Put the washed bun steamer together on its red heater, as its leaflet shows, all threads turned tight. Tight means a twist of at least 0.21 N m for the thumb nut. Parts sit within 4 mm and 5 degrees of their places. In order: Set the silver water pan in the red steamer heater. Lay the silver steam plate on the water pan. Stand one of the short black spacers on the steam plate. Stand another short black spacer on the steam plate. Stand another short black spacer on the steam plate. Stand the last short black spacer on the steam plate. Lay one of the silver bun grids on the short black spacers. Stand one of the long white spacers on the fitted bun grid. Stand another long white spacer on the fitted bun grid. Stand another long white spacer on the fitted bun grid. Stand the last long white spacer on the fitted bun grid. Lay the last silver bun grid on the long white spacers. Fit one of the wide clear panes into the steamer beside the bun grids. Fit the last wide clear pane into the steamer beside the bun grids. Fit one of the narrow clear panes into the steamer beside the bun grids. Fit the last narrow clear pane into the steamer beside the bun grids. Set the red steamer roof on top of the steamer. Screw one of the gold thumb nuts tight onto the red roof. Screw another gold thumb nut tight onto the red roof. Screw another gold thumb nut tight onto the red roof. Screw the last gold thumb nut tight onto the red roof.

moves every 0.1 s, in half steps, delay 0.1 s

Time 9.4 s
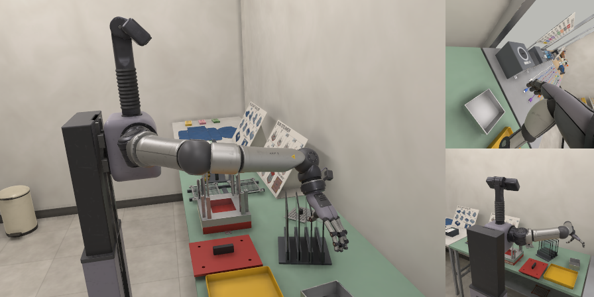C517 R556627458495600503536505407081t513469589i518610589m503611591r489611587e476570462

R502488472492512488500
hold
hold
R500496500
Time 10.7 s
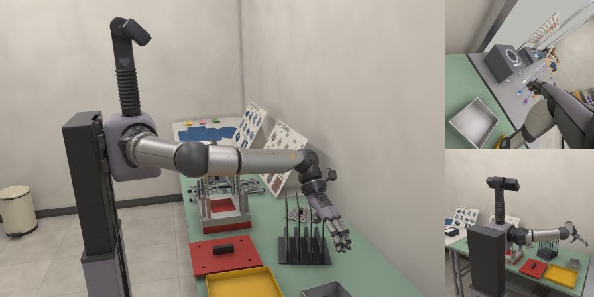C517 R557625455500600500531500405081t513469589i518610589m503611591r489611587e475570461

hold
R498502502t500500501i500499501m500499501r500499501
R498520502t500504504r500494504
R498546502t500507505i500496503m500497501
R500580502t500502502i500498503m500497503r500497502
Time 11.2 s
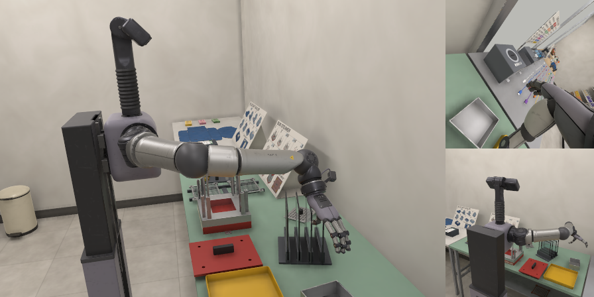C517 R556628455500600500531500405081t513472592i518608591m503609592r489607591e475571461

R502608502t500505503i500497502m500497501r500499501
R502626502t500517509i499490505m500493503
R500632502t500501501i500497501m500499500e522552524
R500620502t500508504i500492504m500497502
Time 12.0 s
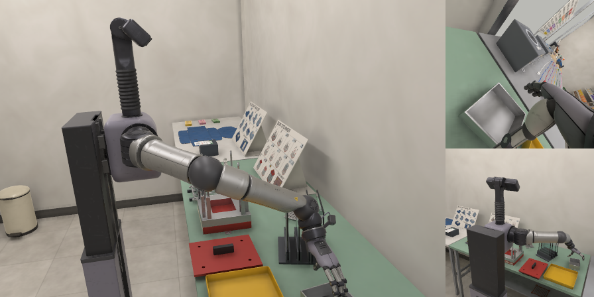C517 R557661455500600500531500405081t513478597i517603595m503605595r489606591e482583468

R498520502t500495497
hold
hold
hold
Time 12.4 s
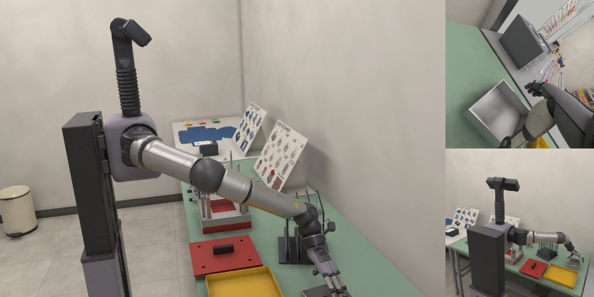C517 R557664455500600500531500405081t513474594i517605594m503605595r489606591e483584469

R500508502
R500518502
R498526500
R498528500
R498528500
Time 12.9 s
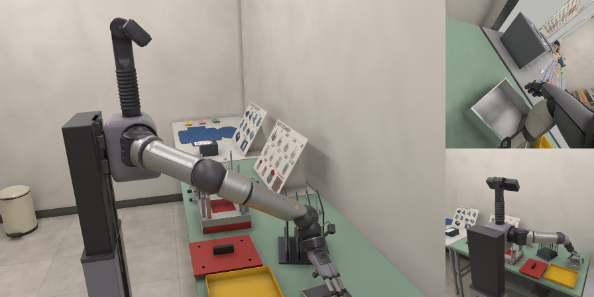C517 R557667455500600500532500405081t513474594i517605594m503605595r489606591e483586471

R498524502
hold
R498506502
hold
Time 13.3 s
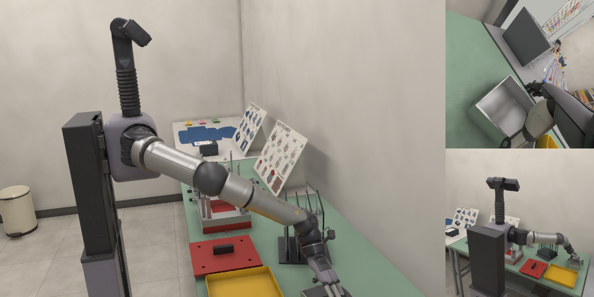C517 R557671455500600500531500405081t513474594i517605594m503605595r489606591e484588472

hold
hold
Rt500504502i500495503m500496503r500497503
Rt500510506i500487508m500489508r500489508
Rt500511507i500488508m500489508r500488508
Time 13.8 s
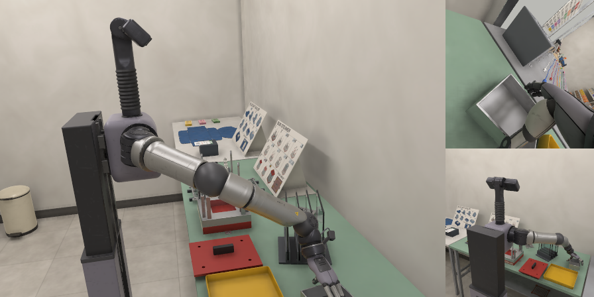C517 R557671455500600500532500405081t513475595i517603596m503603597r489605593e484588472

Ri500489507m500488507r500487508
Rt500505503i500489505m500487504r500488504
Ri500499500m500487502r500488502
Rt500500499i500495501m500501499r500496501
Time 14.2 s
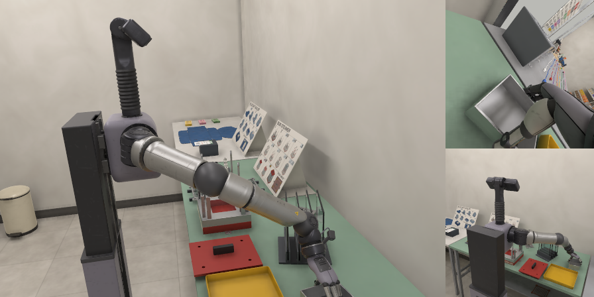C517 R557671455500600500531500405081t512484601i518592603m503588605r490589602e484588472

Rt500500499
Rt500507502i500489503m500498500r500499500
Rt500509503i500490503m500494501r500498500
Rt500511504i500490503m500492502
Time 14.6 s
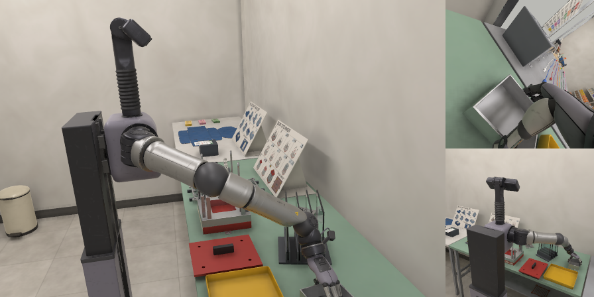C517 R557671455500600500532500405081t513485601i518587604m503586605r489586602e484588472

Rt500512503i500490502r500497501
R500494500i500488503m500494501
R500470500t499513503
R500438502500498500500t499513503i500486503m500493500
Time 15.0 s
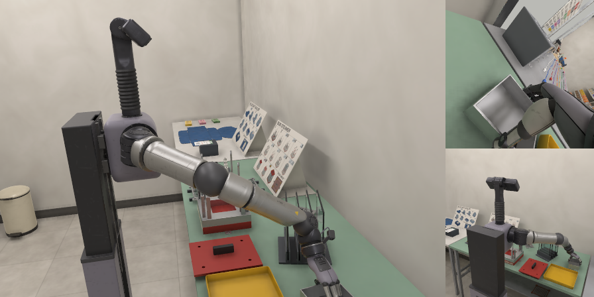C517 R557670455500600500532500405081t514487602i518588604m503586605r489586602e484588472

R496398512500494498500e469452457
R492368526500488498500t498515503i499485503m500492500
R491352540500482500500t498517503
R491350554500476500500t498518503i499485502
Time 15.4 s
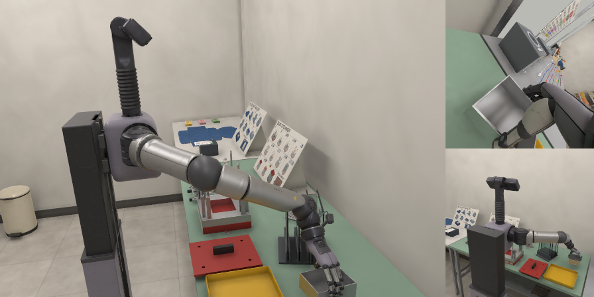C517 R557653458501600500537500407081t513487602i518587604m503586605r489586602e479579465

R489356570500470500500t498519503i500484502m501491500r501496501
R487366584500466500500t498520503i500483502
R484378600500460500500e478470482
R482392614500456500500t498522503i499483503m500490500r500495501e488472492
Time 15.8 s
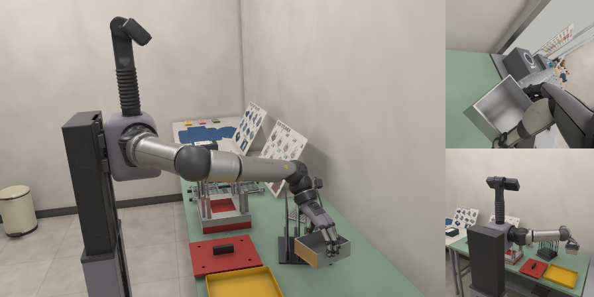C517 R555631470501600500552500415081t513487602i518586604m504586605r490586602e474571460

R482402626500452500500e496474500
R482408632500452500500t498524503i499481503m500489500e504470508
R480414634500452500500t498525503i500479503e510470514
R480418630500452500500e516470520
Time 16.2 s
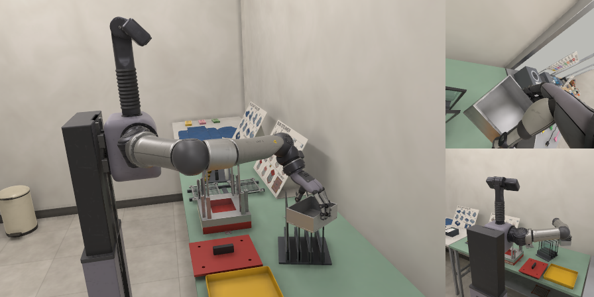C517 R553617490501600500573500431081t513488602i517587604m503586605r489586602e474567461

R482430612500458500500e516474520
R485444590500468500500
R491464556500480500500
R494480530
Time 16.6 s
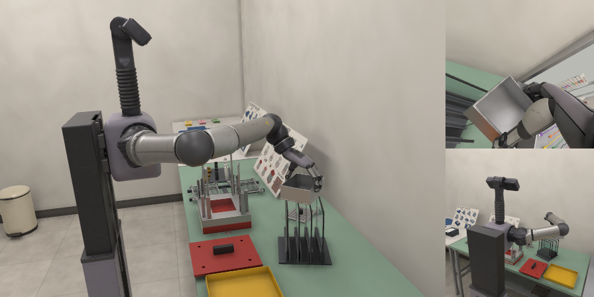C517 R550607505501600500585499447081t513488602i518587604m503586605r489586602e476563464

hold
Rt497525503m501488501r501494501
hold
hold
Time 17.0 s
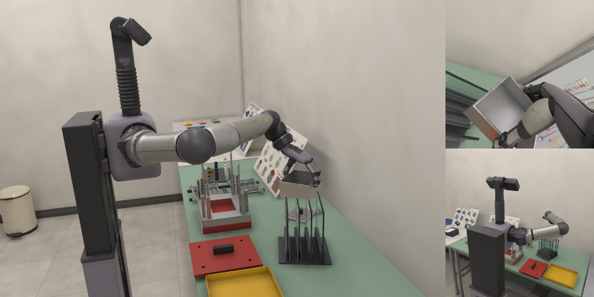C517 R550606507501600500586500448081t513487602i518587604m504586605r490586602e476562464

B498502500
B491508500
B482516500
R490492506 B472524500
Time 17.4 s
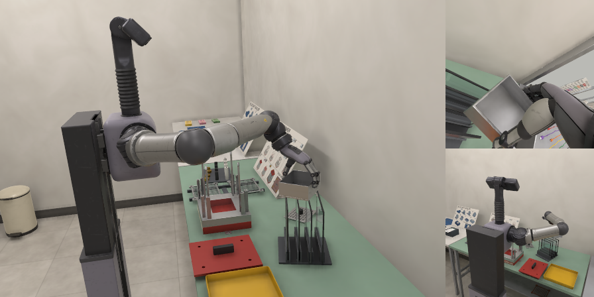C517 R547607509500600500586500448081t513487602i518587604m504587605r490587602e472562467

B464530500
Rt497524503i499479503 B458536500
B454539500
B452541500
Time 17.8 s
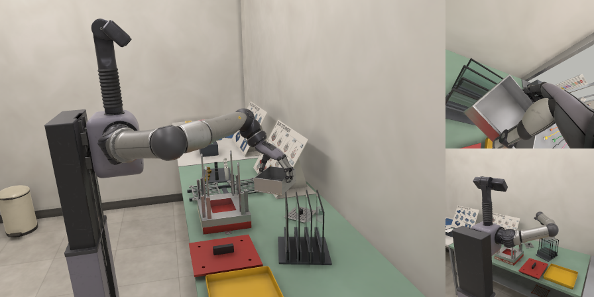C517 R526606521501600500586500448081t513487602i518587604m504587605r490587602e453562478

B451542500
B453541500
B457537500
B463531500
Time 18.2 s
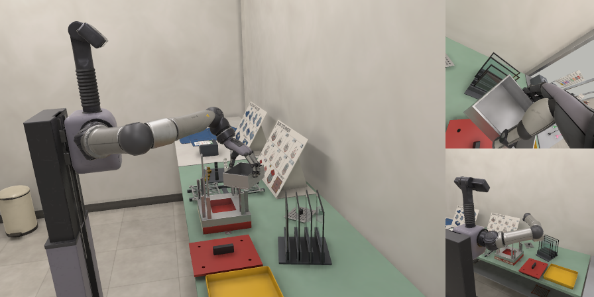C517 R503606535501600500586499448081t513487602i518587604m504587605r490587602e430562492

B470525499
B479518499
Rt498524503 B488510500
hold
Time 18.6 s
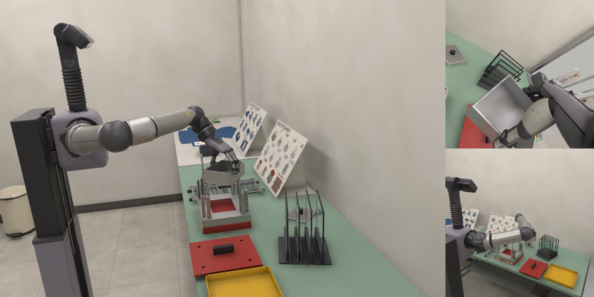C517 R492606541501600500586499448081t513487602i518587604m504587605r490587602e419562498

hold
hold
hold
hold
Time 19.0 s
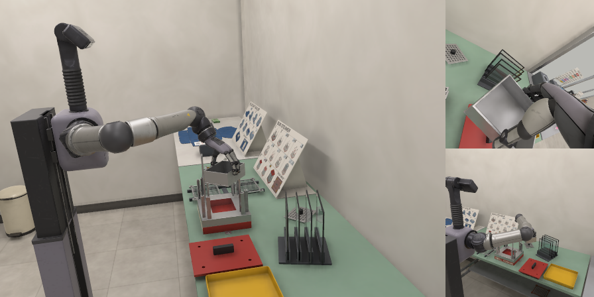C517 R493607541500600500586500448081t513487602i518587604m504587605r490587602e418562498

R492476528500492500500
R493460550500482500500
R493438584500472500500t498522503r500493502
R490426610500464500500
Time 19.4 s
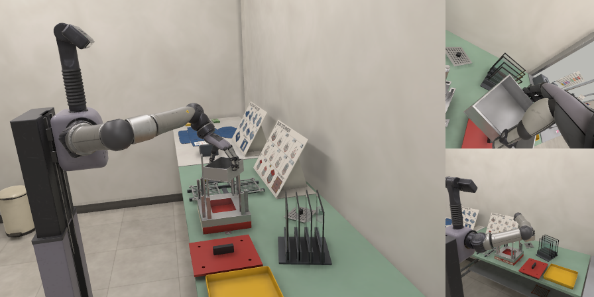C517 R492602547500600500589500455081t513487602i518587604m504587605r490587602e420560501

R486426632502456502500e533464551
R484438644502452502500e537470559
R485460652502450502500e541478567
R485486652502448502500e543486571
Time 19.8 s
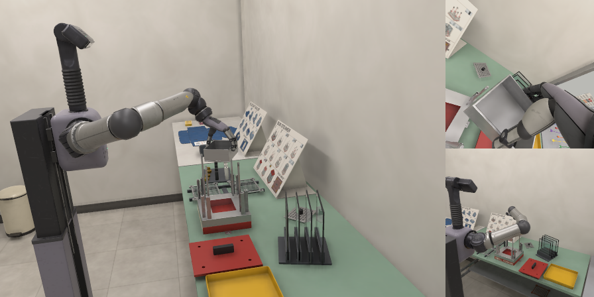C517 R490593566499600501597501475081t513487602i518587604m504587605r490587603e424556507

R486524642502450502500e541500565
R486562626502454502500e539518557
R491602588502464500500e531536536
R493630552500474500500e524552518
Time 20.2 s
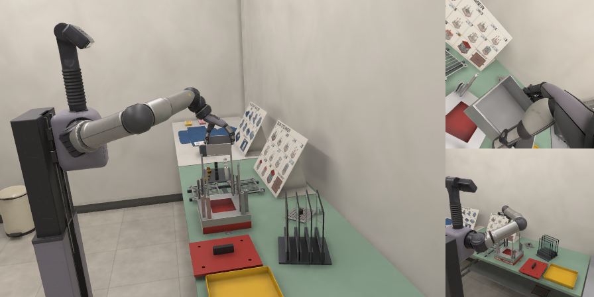C517 R488599589498600501600502504081t513487602i518587604m504587605r490587603e432556519

R496648524500482500500e518560506
R496654508500488500500e514566500
R496656502502490500500
R496654502502490500500
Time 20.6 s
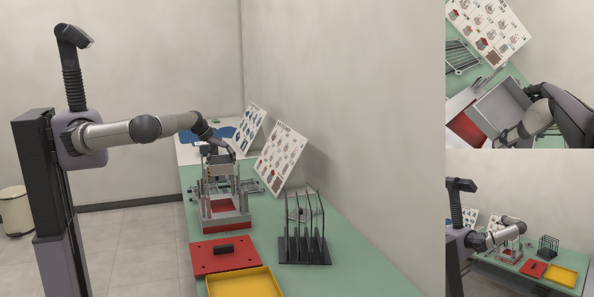C517 R488624592498600501599502512081t513487602i518587604m504587605r490587603e435566520

R496644500500490500500t497521503i499478503m500487500r500494501
R496630502500492500500e510560514
R496608500e506556514
R496586502
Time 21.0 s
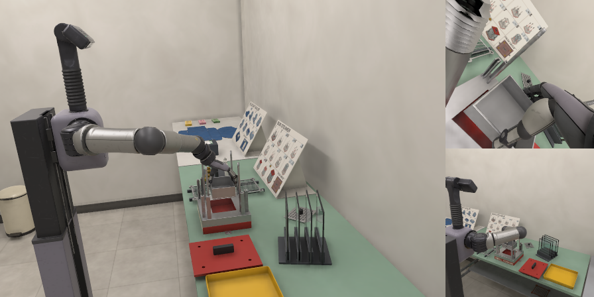C517 R488646592497600501599502517081t513487602i517587604m503587605r489587603e436576522

R496554500
hold
hold
hold
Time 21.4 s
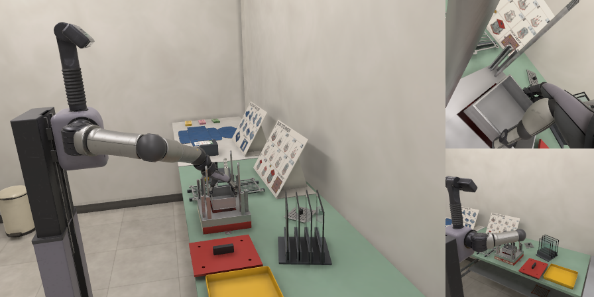C517 R488653592497600501599502517081t513487602i517587604m503587605r489587603e436579523

Rt496521503
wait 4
R500496502
Rt495520502r501493501
hold
hold
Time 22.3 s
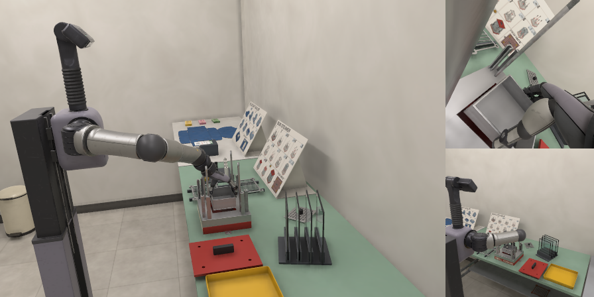C517 R488653592497600501599502517081t513487602i517587604m503587605r490587603e437579523

hold
R496502502500498500500
R494506502498496500500
R492510502
R494512502
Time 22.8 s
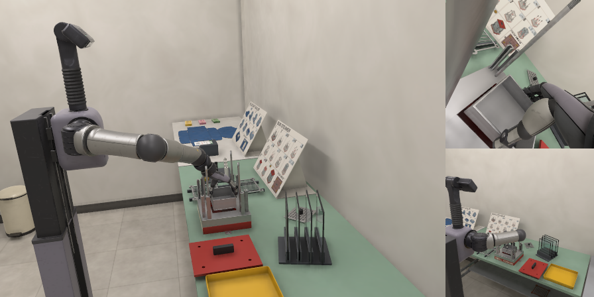C517 R488654592497600501598502518081t512487602i518587604m503587605r490587603e437580523

R496514502
R498516502
R498520502t497519503r500492502
R498524502
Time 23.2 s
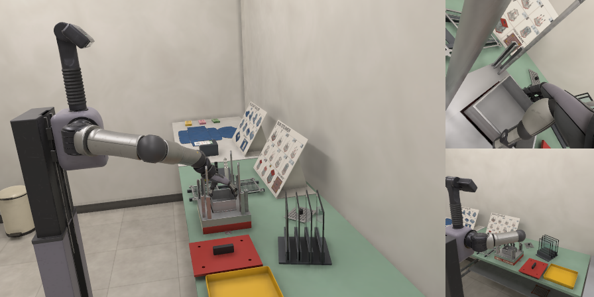C517 R488656592497600500598503519081t512487602i518587604m503587605r490587603e437581524

R498528502
R498530500
R498522500
Rt497520503r501494501
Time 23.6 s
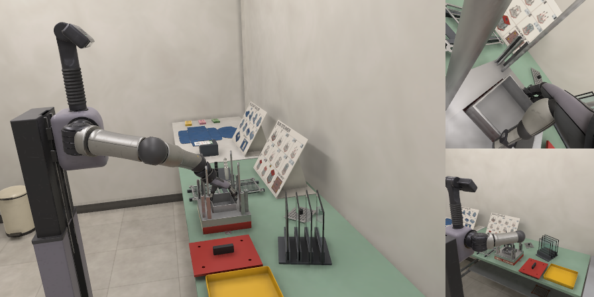C517 R488661592497600500598503519081t513486602i517587604m503586605r489586603e437584525

R498502502
hold
hold
Rt498510503i500489503m500494501r500497501
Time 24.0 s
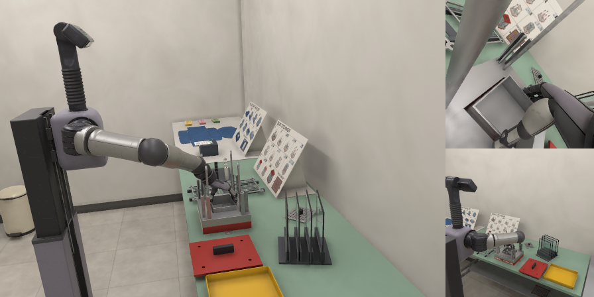C517 R488662592498600500598502519081t513486602i517587604m503586605r490586603e437584525

R498500502t500499500i500499500m500500501r499500500
Rt500499499i500501500m500502500r500502500
R498496502t501499499i500504499m500503500r500504499
R498474502t500497498i500505499m500505499r500505498
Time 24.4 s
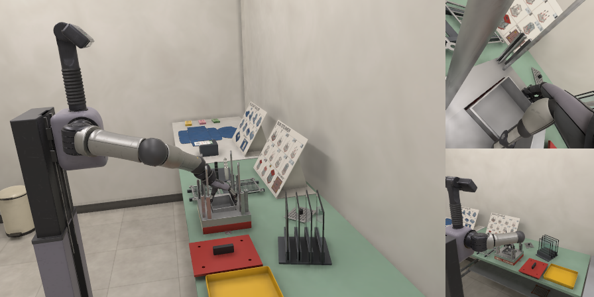C517 R488662592498600500598502519081t512483600i518589604m503587605r489588603e437584525

R498446502t500494497i500509496m500510496r500509495
R500404502t497494497i500510494m500511494r500508495e494456474
R498372500t498497498i500508495r500508495
R498352500t499500499i500507495
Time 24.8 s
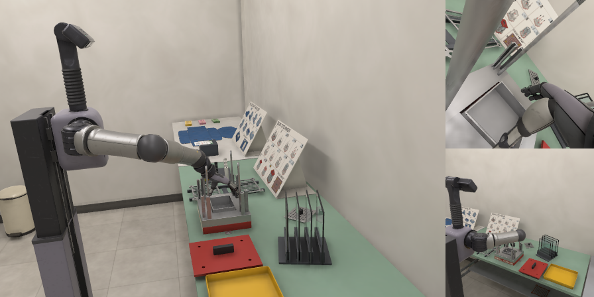C517 R488653592498600501598502519081t511478598i518595601m503597601r489596598e437580524

R496350502i500505496
R496372502t501501500i500504497
R496400502t502501500e490460486
R498436502
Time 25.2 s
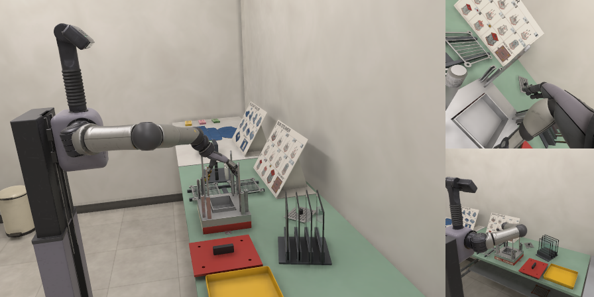C517 R488629592498600501598502519081t511479598i517598600m503600599r489600596e435568520

hold
hold
hold
R498498502
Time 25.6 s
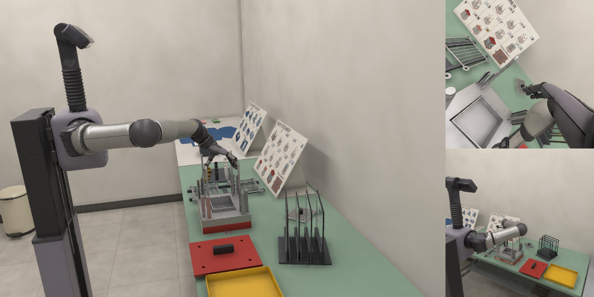C517 R488625592497600500598503519081t513480598i517598600m503600599r489600596e434567519

hold
B501500500
B507498500
B517495500
B530492500
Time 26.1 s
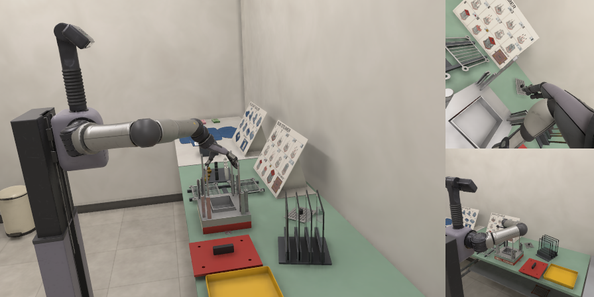C517 R490624592498600500598502519081t513480598i517598600m503600599r489600596e437567519

B542490500
B551487500
B557485500
B561485500
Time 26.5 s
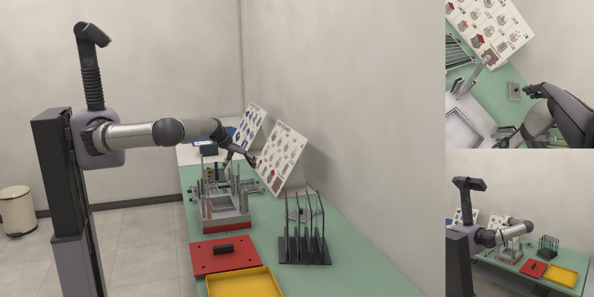C517 R512625590497600500598502519081t513480598i517598600m503600599r489600596e459567517

B562485500
B561485500
B557485500
B550487500
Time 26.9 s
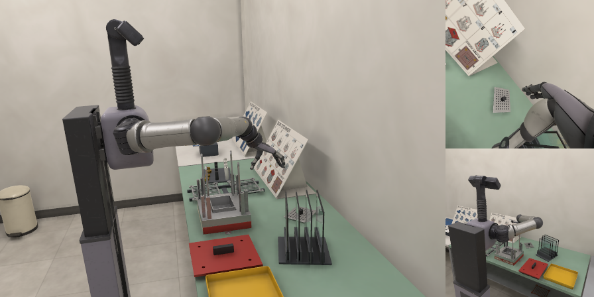C517 R536625588497600500598503519081t513480598i517598600m503600599r489600596e480567516

B540490500
B530493499
B518495499
hold
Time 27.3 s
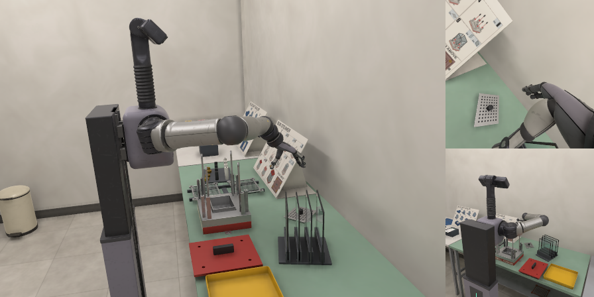C517 R554625586497600500598503518081t513480598i517598600m503600599r489600596e500566514

hold
hold
hold
hold
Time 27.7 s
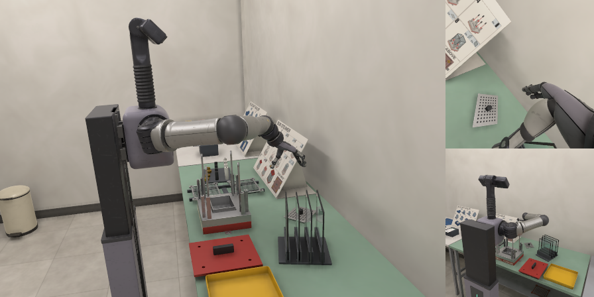C517 R553624586498600500598502518081t513480598i517598600m503600599r489600596e500566513

hold
hold
hold
Ri500503498
